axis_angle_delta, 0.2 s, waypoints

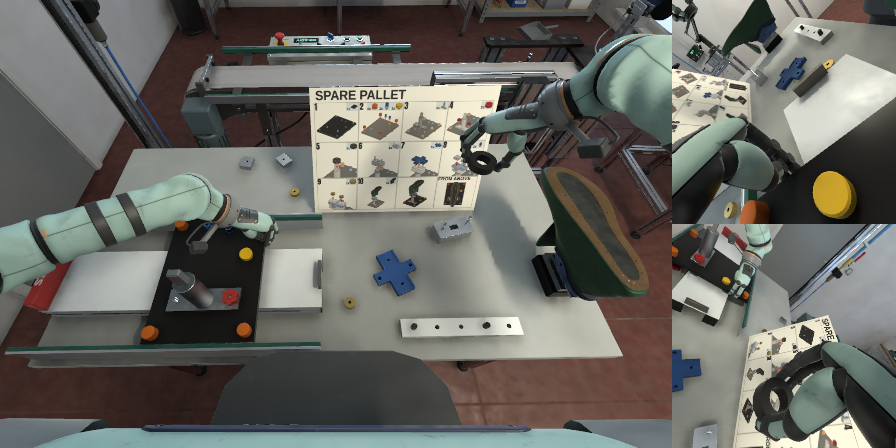R 458 -254 281, 0 0 -100, 50 87 0, 38, tips 13 13 104, 18 63 105, 3 64 105. L 419 156 67, 0 -1 -100, -19 98 -1, 0, tips 12 -51 97, 18 -40 105, 3 -42 106. Base. Head 0 54. Camera 94 -4 654, 54 0 -84, 0 -100 0

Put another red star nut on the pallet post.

right position: 0.0 0.1 0.1; rotation: -1.00 -0.07 0.05 0.2; gripper: 2.4; thumb: 0.1 1.7 -0.3; index: -0.1 -1.1 -0.2; middle: 0.0 -0.7 -0.2
left position: 0.1 4.0 -0.1; rotation: 0.98 0.12 0.17 0.5; thumb: 0.5 -1.5 -1.1; index: -0.4 2.4 -1.5; middle: 0.2 1.6 -0.9
base: 0.0 0.0 0.0
